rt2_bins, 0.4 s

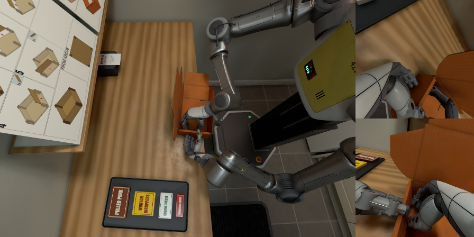R 554 80 36, 7 37 -93, 94 -34 -6, 29, tips 15 28 134, 25 74 136, 6 73 135, -11 74 131. L 556 121 61, -3 -97 -23, -53 -18 83, 57, tips 12 -7 134, 24 -78 134, 6 -84 136, -11 -83 131. Base. Camera 654 307 814, -4 -34 -94, -100 5 3

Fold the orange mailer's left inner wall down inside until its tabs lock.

0 123 113 136 128 129 124 190 128 128 128 128 127 127 128 128 128 128 128 128 127 130 145 128 128 125 179 129 121 126 128 128 128 128 128 128 128 128 128 128 128 128
